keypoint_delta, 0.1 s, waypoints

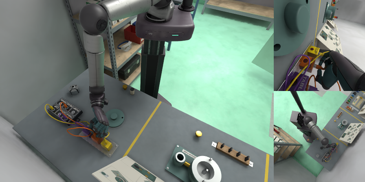R -201 682 287, -47 42 -78, 84 -6 -54, 3, tips 15 35 106, 19 60 109, 7 45 62, -10 44 56, -22 42 51. Base. Camera 752, 0 77 64, 100 0 0

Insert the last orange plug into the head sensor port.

R503500505493501505507500496t501493501i498506499m500499504r500498504l500498502 B500499500
